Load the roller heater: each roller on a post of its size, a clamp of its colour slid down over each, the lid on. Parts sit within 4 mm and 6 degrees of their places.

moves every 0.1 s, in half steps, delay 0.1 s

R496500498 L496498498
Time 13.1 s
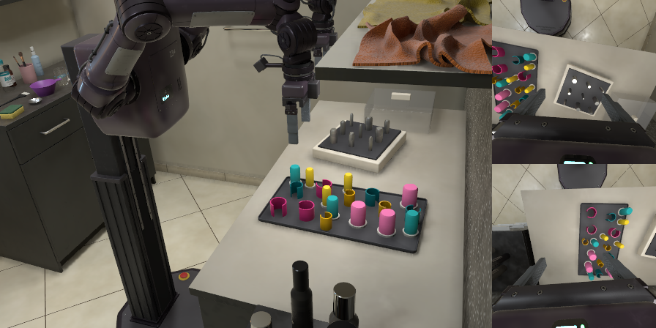C529 R521621488500600500533500594110e447544470 L551626601500600500533500594110e488545643

B499501497
B498502490
R496498500 L496498500 B496504481
B494507471
B492510462
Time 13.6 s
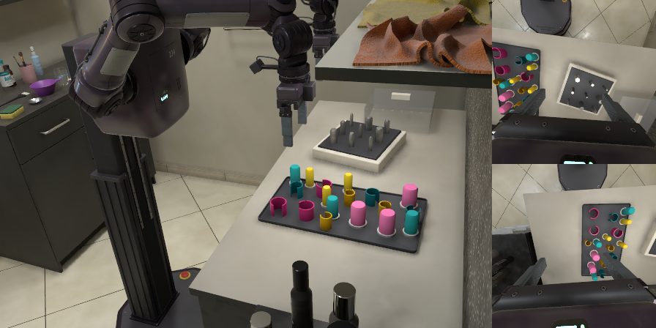C529 R516622484500600500538500592110e441543470 L552626595500600500538500592110e491545641

B490512453
B488513446
B487515439
B487516434
B486518429
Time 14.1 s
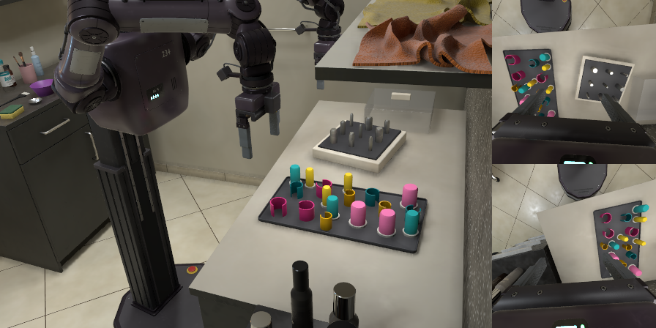C529 R493621472500600500557500582110e416543475 L552626572500600500557500582110e503545630

B485519425
B484519423
B484519422
B484520422
B485520423
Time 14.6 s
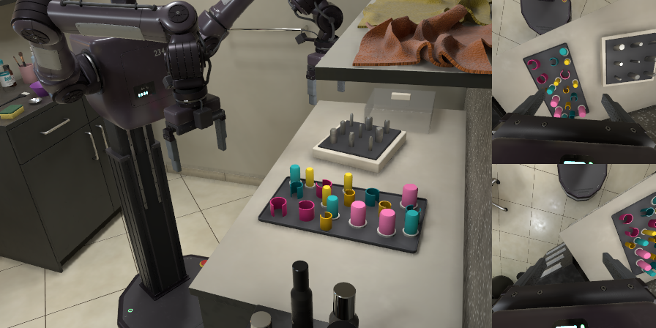C529 R458621463500600500579500561110e386544489 L544626542500600500579500561110e514545612

B485519425
B486517429
B487516434
B488515439
B489513445
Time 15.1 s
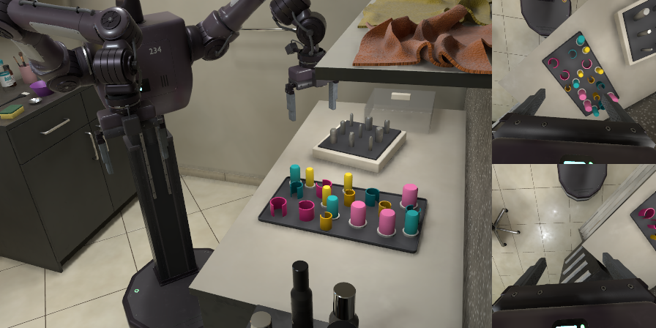C529 R426621464500600500592500538110e363544508 L530626517500600500592500538110e520545592

B490511453
B492509462
B494507471
B496505480
B497503490
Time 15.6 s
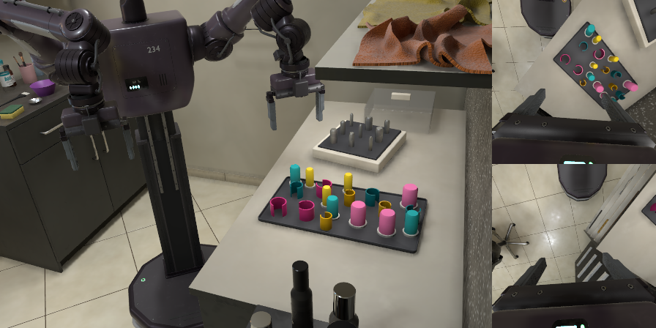C529 R410621468500600500597500525110e354544520 L520626507500600500597500525110e520545582

hold
hold
hold
hold
L504510502496520500460
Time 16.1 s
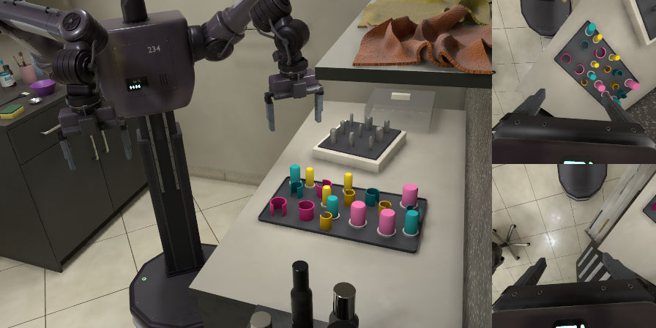C529 R410621469500600500597500525110e354544521 L520626507500600500597500525110e521545582

L512520500492542500460
L520528500488558500460
L522532500486564498500
L520534500486568498460
L520532500486568496462
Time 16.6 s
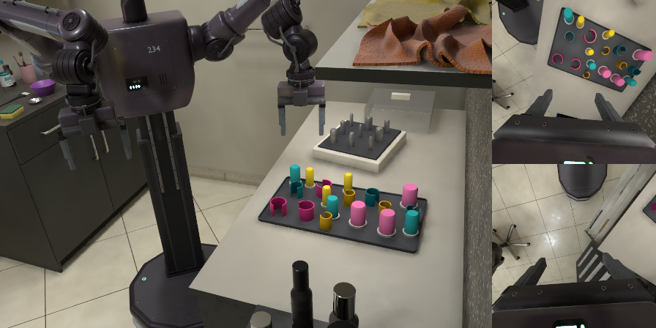C529 R410621469500600500597500525110e354544521 L526634506498600490596499471070e525549588

L520530500484568494500
L518528498484568492500
L516528500484566490500
L516528500484566488500
L514528500484566486500
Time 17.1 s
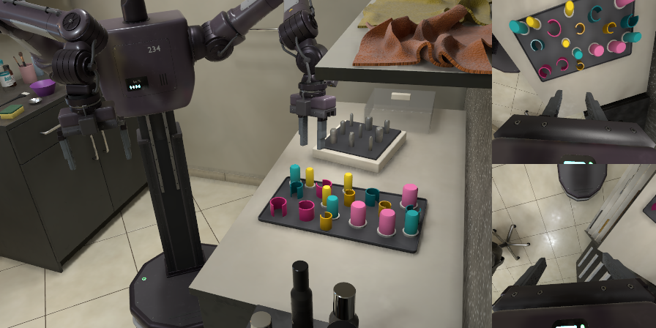C529 R410621469500600500597500525110e354544521 L531643505495597478558485420045e530552594

L514526498484566484500
L514526498482566484500
L512524500482566482500
L512524500482566480500
L512522500482564480500
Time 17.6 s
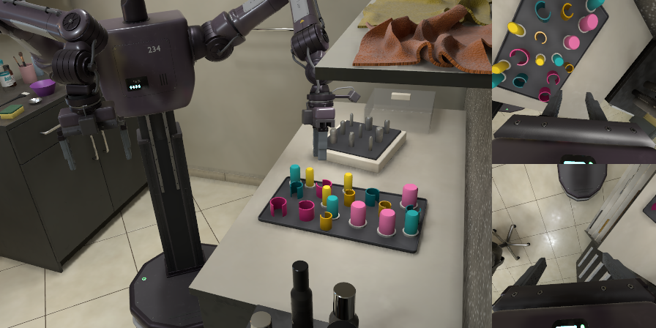C529 R410621469500600500597500525110e354544521 L536651504493594466496466406045e532555599

L510522500482562478500
L508522500480562476500
L508520500480562474500
L506518500482562472500
L506520500484562472500
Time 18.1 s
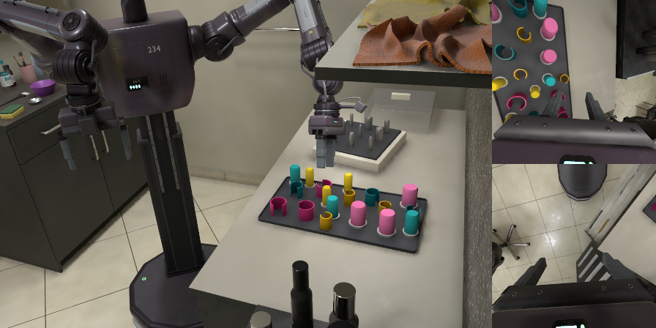C529 R410621469500600500597500525110e354544521 L539658504490589455437460434045e533557601

L506520502488562470500
L506518502490562468500
L504518502492560468500
L504520504492560466500e488488462
L502516502492560466500
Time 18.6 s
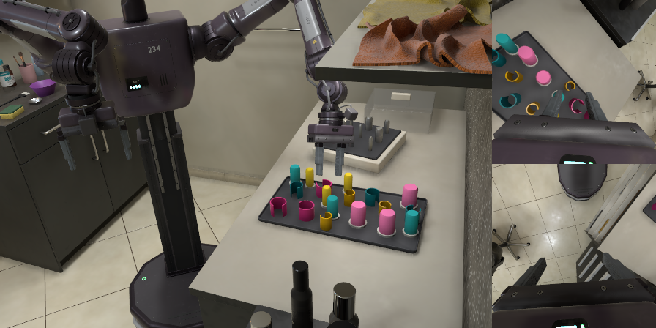C529 R410621469500600500597500525110e354544521 L541664504489588453403481486045e531555595

L502520502492558470500
L502526502494550474500
L502538504496530484500
L500542502498510494500
L498526502
